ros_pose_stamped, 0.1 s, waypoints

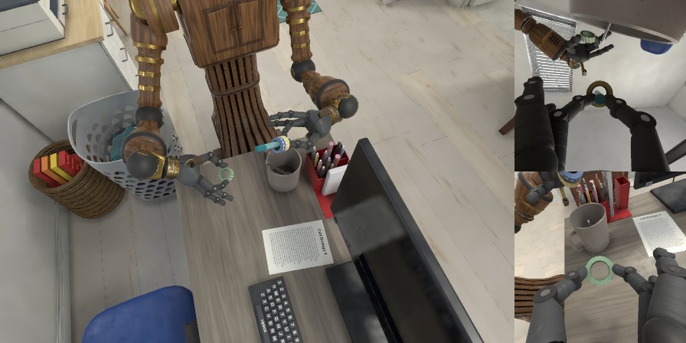R 580 -193 160, 10 80 -59, 97 -22 -13, 35, tips 0 -28 145, 23 82 143, 0 25 146, -23 83 143. L 576 21 219, 30 -95 11, 95 28 -14, 8, tips 0 13 144, 23 -87 141, 0 -13 146, -23 -78 145. Camera 1010 -177 928, -46 10 -88, 33 94 -7
right_pose: {position: {x: 0.5795, y: -0.1929, z: 0.1605}, orientation: {x: -0.715, y: -0.534, z: -0.315, w: 0.324}}
right_gripper: {position: 0.0348}
right_thumb: {thumb_x: 0.0000, thumb_y: -0.0278, thumb_z: 0.1445}
right_index: {index_x: 0.0230, index_y: 0.0824, index_z: 0.1431}
right_middle: {middle_x: 0.0000, middle_y: 0.0247, middle_z: 0.1465}
right_ring: {ring_x: -0.0230, ring_y: 0.0832, ring_z: 0.1430}
left_pose: {position: {x: 0.5757, y: 0.0208, z: 0.2186}, orientation: {x: 0.355, y: 0.565, z: -0.484, w: 0.567}}
left_gripper: {position: 0.0082}
left_thumb: {thumb_x: 0.0000, thumb_y: 0.0133, thumb_z: 0.1443}
left_index: {index_x: 0.0230, index_y: -0.0873, index_z: 0.1410}
left_middle: {middle_x: 0.0000, middle_y: -0.0126, middle_z: 0.1457}
left_ring: {ring_x: -0.0230, ring_y: -0.0777, ring_z: 0.1450}

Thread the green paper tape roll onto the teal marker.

right_pose: {position: {x: 0.5974, y: -0.1783, z: 0.2147}, orientation: {x: -0.664, y: -0.515, z: -0.349, w: 0.416}}
right_gripper: {position: 0.0191}
right_thumb: {thumb_x: 0.0000, thumb_y: -0.0222, thumb_z: 0.1432}
right_index: {index_x: 0.0230, index_y: 0.0806, index_z: 0.1436}
right_middle: {middle_x: 0.0000, middle_y: 0.0161, middle_z: 0.1438}
right_ring: {ring_x: -0.0230, ring_y: 0.0820, ring_z: 0.1436}
left_pose: {position: {x: 0.5764, y: 0.0211, z: 0.2192}, orientation: {x: 0.353, y: 0.565, z: -0.487, w: 0.565}}
left_gripper: {position: 0.0000}
left_thumb: {thumb_x: 0.0000, thumb_y: -0.0072, thumb_z: 0.1348}
left_index: {index_x: 0.0230, index_y: -0.0875, index_z: 0.1409}
left_middle: {middle_x: 0.0000, middle_y: 0.0239, middle_z: 0.1218}
left_ring: {ring_x: -0.0230, ring_y: -0.0786, ring_z: 0.1450}
